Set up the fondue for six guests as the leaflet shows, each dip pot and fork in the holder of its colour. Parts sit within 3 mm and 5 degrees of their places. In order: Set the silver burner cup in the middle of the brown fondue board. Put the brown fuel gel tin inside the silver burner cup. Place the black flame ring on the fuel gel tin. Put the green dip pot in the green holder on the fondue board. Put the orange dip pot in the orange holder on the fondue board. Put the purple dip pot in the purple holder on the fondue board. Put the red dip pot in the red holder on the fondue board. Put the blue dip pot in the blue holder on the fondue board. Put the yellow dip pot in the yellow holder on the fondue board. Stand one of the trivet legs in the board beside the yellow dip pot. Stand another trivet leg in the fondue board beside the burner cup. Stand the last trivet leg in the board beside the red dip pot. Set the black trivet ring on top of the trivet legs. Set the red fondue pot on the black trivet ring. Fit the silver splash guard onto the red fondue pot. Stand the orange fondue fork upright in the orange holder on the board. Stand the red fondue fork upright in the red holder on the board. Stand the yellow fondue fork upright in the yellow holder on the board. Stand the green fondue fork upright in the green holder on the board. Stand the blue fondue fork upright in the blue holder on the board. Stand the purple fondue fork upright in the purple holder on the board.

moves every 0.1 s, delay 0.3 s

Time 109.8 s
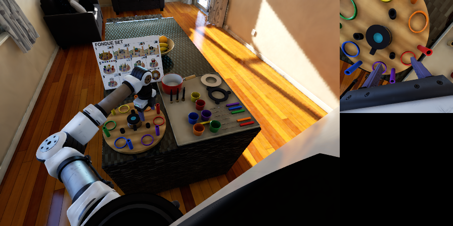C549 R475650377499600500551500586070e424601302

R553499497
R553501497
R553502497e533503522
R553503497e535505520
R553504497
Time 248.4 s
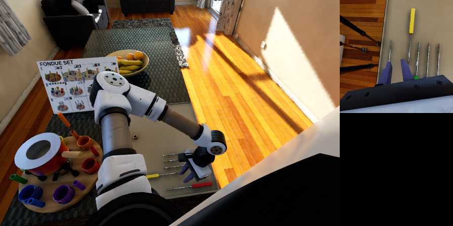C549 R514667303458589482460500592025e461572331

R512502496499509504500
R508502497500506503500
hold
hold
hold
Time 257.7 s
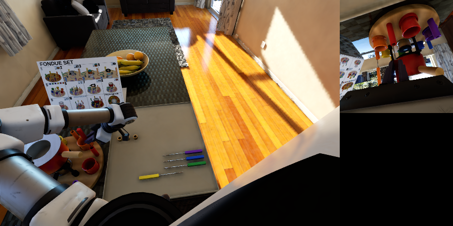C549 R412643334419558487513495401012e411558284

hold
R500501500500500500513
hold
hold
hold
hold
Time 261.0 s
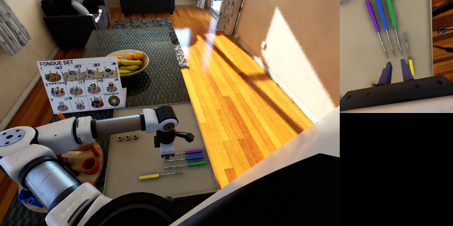C549 R496653323499600497510497401025e413582292

B499517500
B499522500
B499526500
B499530500
B499533499
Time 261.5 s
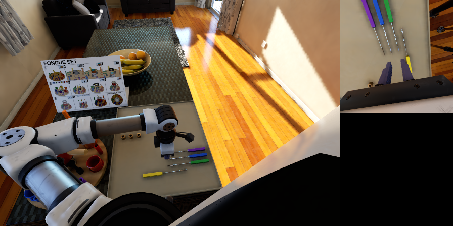C549 R496653323499600496510497401025e414582293

B499536499
B498539500
B498541500
B498542500
B498542500
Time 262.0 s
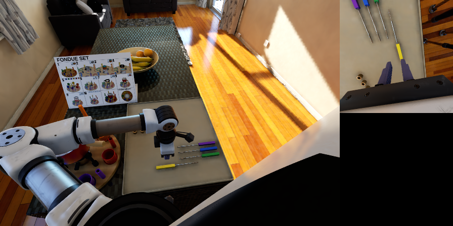C549 R496653323499600496510497401025e415582293

B498543500
B499542499
B499541499
B498540500
B498538500
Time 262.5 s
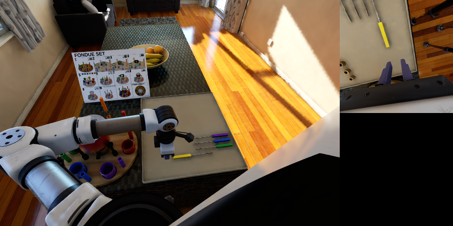C549 R496653323499600497510497401025e415582293

B499534500
B499531500
B499528500
B499524499
B499519500
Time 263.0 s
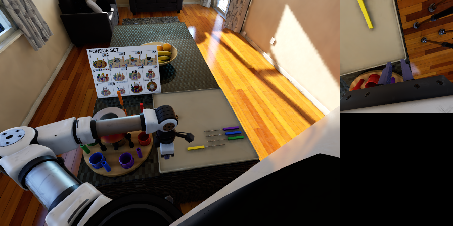C549 R496653323500600497510497401025e414582293

B499514500
B499509500
B500505500
hold
hold
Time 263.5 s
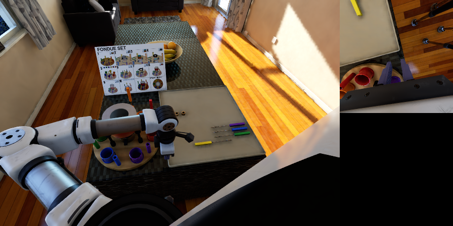C549 R496653323500600497510497401025e413582292

hold
hold
hold
R506501503500500497500
R513502506501500494500
R521504510502499490500
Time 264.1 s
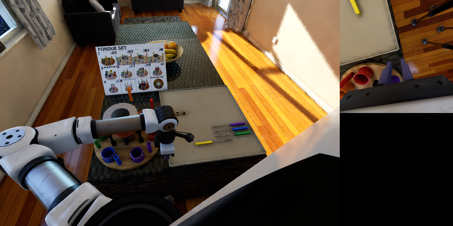C549 R496653323499600497510497401025e413582292

R526505513502499487500
R531506516502500485500
R534506517503500484500
R535507518503499483500
R535507517503499482500
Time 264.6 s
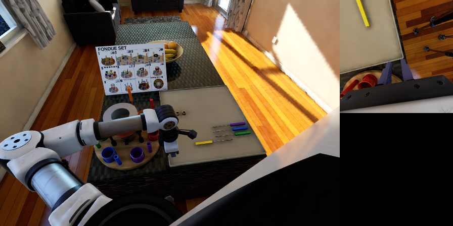C549 R504655327513599498511497401025e414589293

R535507517503499482500e509535496
R535507518503499483500e511536496
R535507518503499483500
R535507517503499483500
R534508517503498482500
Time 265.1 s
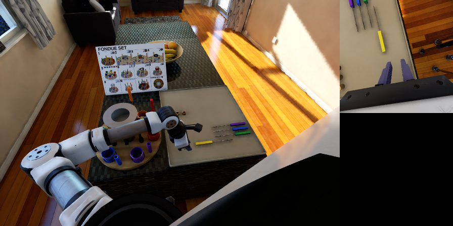C549 R523659337543590503511498401025e418605292

R533509518503498483500
R529510516503499485500
R524511512502499487500
R517511508501499491500
R510510505501499495500
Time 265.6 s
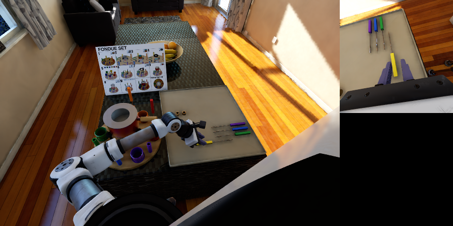C549 R540663345567573508513499401025e426623291

R505505503
R501502501501500499500
hold
R500500500500500500500
Re499504502
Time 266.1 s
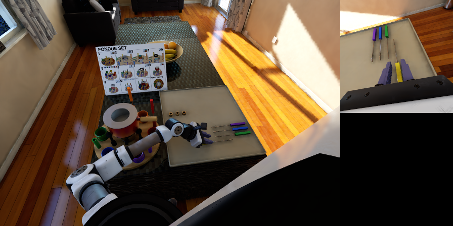C549 R551668350579561511514499401025e432631289

R501502500
R502504499500501500500
R501505499
R501508499
R500510500
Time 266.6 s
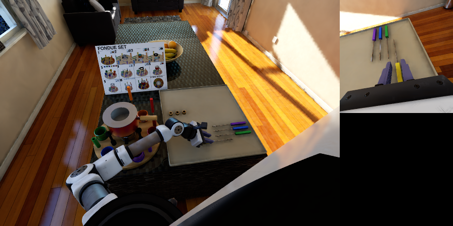C549 R551667350579560511514500401025e432631290

R500512501
R500510500
R500506500
hold
R500501500
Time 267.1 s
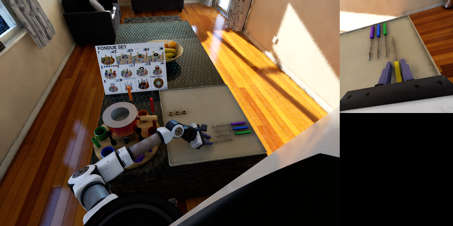C549 R551671350579560510513500401025e433633289

R500500500500500500475
hold
hold
hold
hold
hold
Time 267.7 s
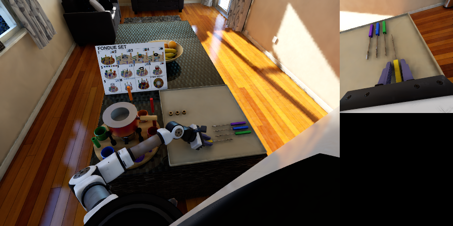C549 R551673350579560510513500401020e433633289

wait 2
R500491500
R500480500
R501468500
R500459500499499500500
R497451500499498501500
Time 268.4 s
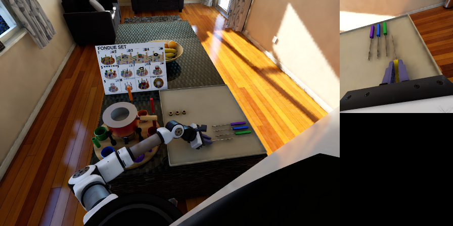C549 R551671350579560510513500401012e433633289

R492448502500495502500e490478509
R485449504499491504500e488475507
R479452506498487506500e486470507
R475458507498485507500e486469505
R473464508497484508500e487470504
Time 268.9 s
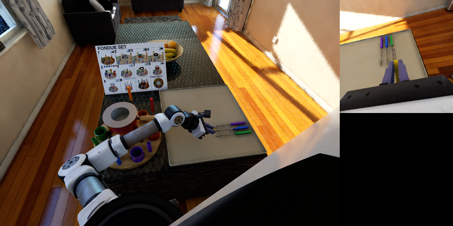C549 R549646351577562515519499402012e428623294

R472470508496483508500
R472474508496483508500
R472477507496483507500
R472479507495483507500
R472481507494483507500
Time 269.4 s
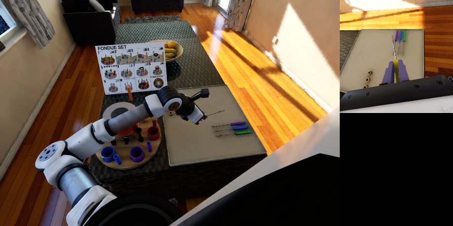C549 R536627355562572530544499410012e421607297

R472482506494483506500
R472484506494483506500
R471485506494483506500
R472486506493483506500
R472487505493483505500
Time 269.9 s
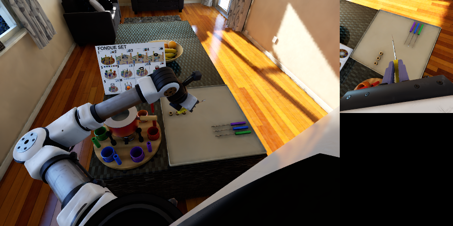C549 R519615359539583540573499432012e418591298

R472488505493483504500
R472489505492483504500
R472489505492483503500
R472489504492484503500
R472490504491484503500
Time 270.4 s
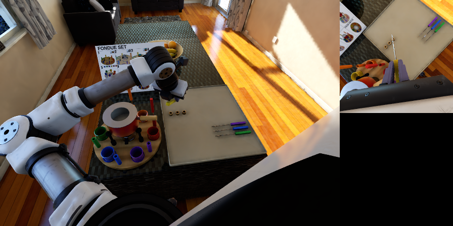C549 R505608361520590538590499456012e416579298

R473491504491483502500
R474492504492483501500
R473492503492483501500
R474492503491483501500
R474493503491483500500e501480496
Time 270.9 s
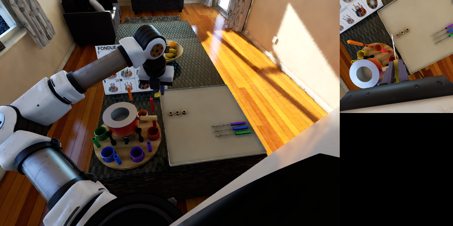C549 R488602364504597525599499489012e416570297

R474494504492483499500e500478493
R474494503492483498500e500478492
R475494503492483498500e501479493
R475495504492483498500e502484496
R475495504492484497500e501494499
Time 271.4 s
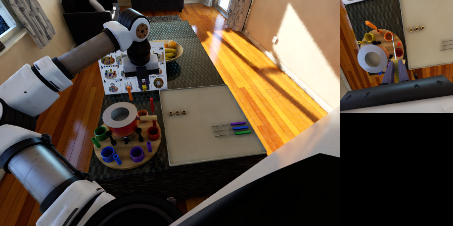C549 R475599366498599511598500519012e416561295

R475496504492484496500
R476497504493483496500
R476497504493483496500e501493498
R476497504493483496500e502488496
R476498504494483495500e501493498
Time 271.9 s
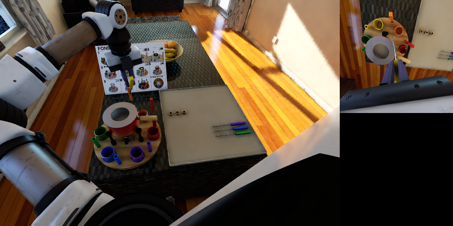C549 R460596368504600494586500551012e417555293

R477498505494483494500
R477499505494483494500
R477501505495483493500
R477501506496483493500
R476501506496483493500
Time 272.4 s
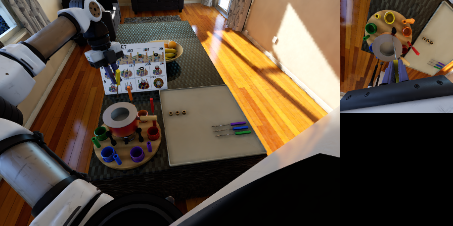C549 R447594370517597485565500576012e417552292

R477503506496484493500
R477504506496483492500
R477505507497483492500
R477507507498483492500
R477509507498483492500
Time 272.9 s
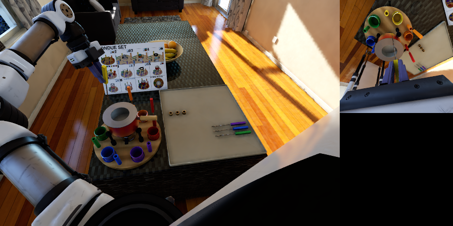C549 R435596373535592485537500593012e416556293

R476512507499483492500
R476516508500483492500
R476524508500484492500
R478532508500485493500
R486537505500489495500
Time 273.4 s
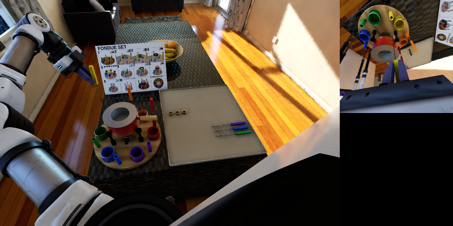C549 R422601377552585497506501600012e415563293

R493536503501495498500
R498528501
R499519500500500500500
R500510500
hold
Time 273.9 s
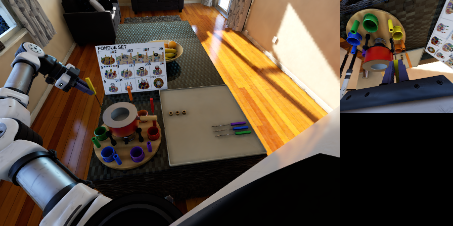C549 R414618380560580508486501599012e413574292

hold
hold
R501501500500499500500
R502504499501499501500
R501506499
R500508500
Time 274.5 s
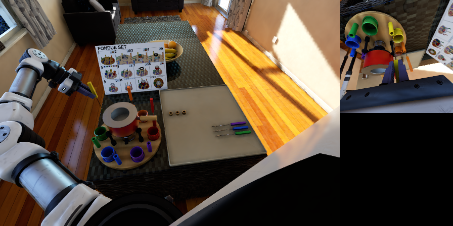C549 R414622380560580508486501599012e413577292

R501515501
R500523501
R499526501499500500500
R499527502498500500500
R500527504498500500500
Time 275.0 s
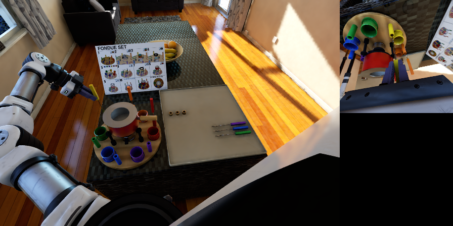C549 R414625380559580509486500599012e412579290

R500525504498500500500
R500517502498500500500
R500508501
hold
hold
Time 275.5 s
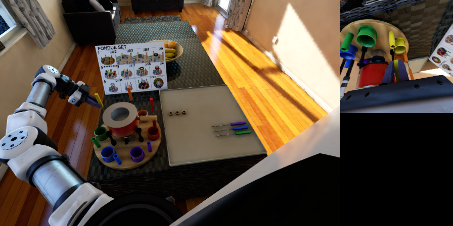C549 R414641381559580506486503599012e415586295

R500501501501500500513
hold
hold
hold
R500500500
hold
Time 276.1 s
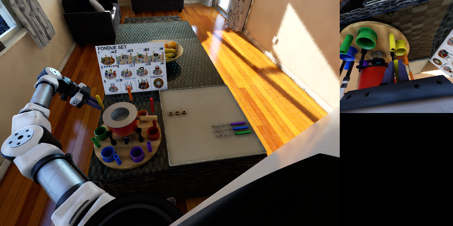C549 R414642382560580505486504599015e416587296

hold
hold
R494492499
R488483499
R483474499
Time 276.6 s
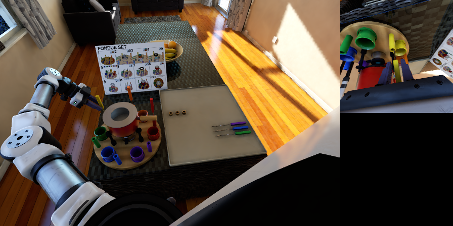C549 R414643382559580506486503599025e416587296

R484467498
R500460497500500502500
R519458497499500504500
R535466495499500506500
R545477495499500508500
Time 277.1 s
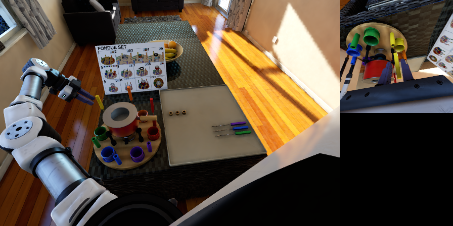C549 R408630381559580506486503599025e417581299

R549485494499500508500
R551490494499500508497
R552494495498500508500
R553497495498500508500
R553499495499500507500
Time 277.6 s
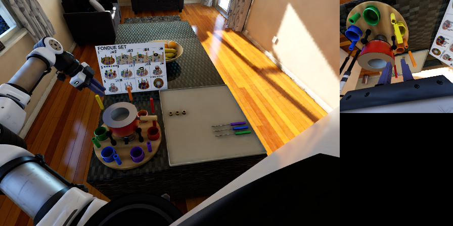C549 R429616378548588505485503599025e410570286

R552500495499500507500
R552501495499501508500
R552503495499501508500
R552505495499500508500
R552505495499500508500e519487523
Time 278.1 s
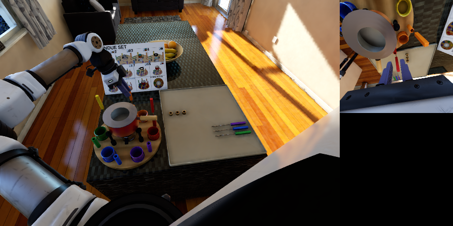C549 R458614375534594502485503599022e412561287

R552506495499500508500e522489526
R552507495499500508500
R552508495499501508500
R552509495499501508500
R551510495499500508500
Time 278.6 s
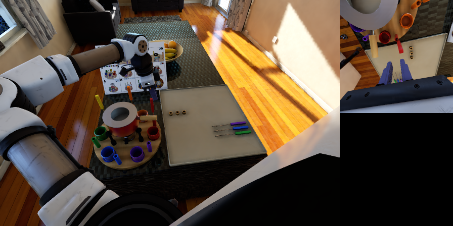C549 R486617372518598501485502599022e421552298

R551511495499500508500
R551512495499500508500
R550513495499500507500
R550514495499500507500
R550514496499501508500
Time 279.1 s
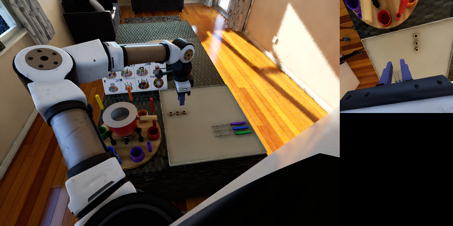C549 R514623370502600499485502599022e440547314

R550515495499501508500
R550517495500500508500
R549519496500500507500
R548520495499500507500
R547522495499500507500
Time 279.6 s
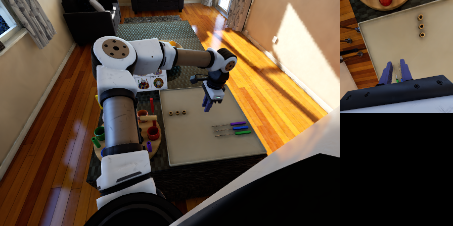C549 R542631367487599497486502599022e468548328

R547523495500501507500
R546526496500501507500
R544529496500500507500
R541533497500500506500
R537536497500501505500
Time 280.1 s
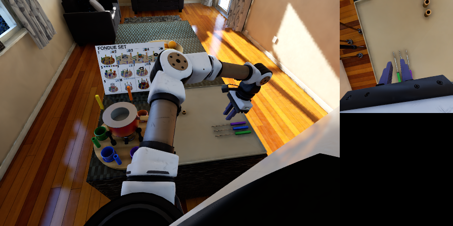C549 R568642364474596496486501599022e500558334

R527536497500501504500
R518534499500500503500
R509527501
R504519500
R501509500
